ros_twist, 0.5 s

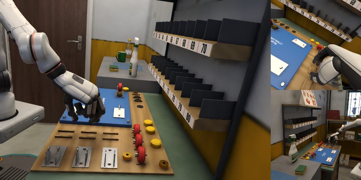R 580 -103 80, -4 15 -99, 94 34 2, 39, tips 22 36 176, 33 96 178, 9 97 177, -14 57 93, -31 55 84. Base. Camera 888 -692 423, -20 93 -31, 96 24 12

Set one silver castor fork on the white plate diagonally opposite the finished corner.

twist: {linear: {x: 0.110, y: -0.226, z: 0.010}, angular: {x: -0.22, y: -0.07, z: 0.00}}
gripper: {position: 0.043}
thumb: {thumb_x: -0.001, thumb_y: -0.013, thumb_z: 0.003}
index: {index_x: 0.001, index_y: 0.010, index_z: 0.001}
middle: {middle_x: 0.000, middle_y: 0.012, middle_z: 0.003}
ring: {ring_x: 0.000, ring_y: -0.001, ring_z: 0.004}
little: {little_x: 0.002, little_y: 0.000, little_z: 0.003}
cmd_vel: {linear: {x: 0.000, y: 0.000}, angular: {z: 0.000}}
